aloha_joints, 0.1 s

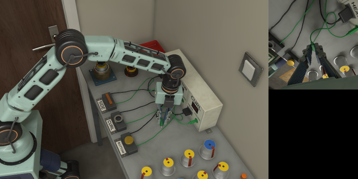R joints -19 44 -18 75 10 69 99, 594 64 83, -9 -6 -99, 98 -15 -8, 12. Torso joints 330. Camera 386 -609 1083, 9 64 -76, 99 -14 0
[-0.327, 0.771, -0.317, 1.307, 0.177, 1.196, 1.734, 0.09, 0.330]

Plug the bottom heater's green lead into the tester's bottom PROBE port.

[-0.290, 0.713, -0.204, 1.379, 0.125, 1.066, 1.342, 0.00, 0.330]
